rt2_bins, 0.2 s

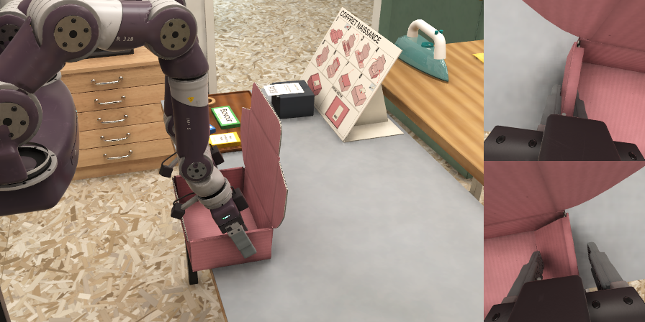R 455 -112 853, 41 -3 -91, -2 -100 3, 68. L 455 127 823, 40 0 -92, -2 -100 -1, 13. Base. Camera 231 -1056 1632, 20 83 -52, 97 -24 -2

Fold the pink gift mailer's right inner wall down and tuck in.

0 128 124 116 122 127 128 71 128 128 128 128 128 128 244 128 128 128
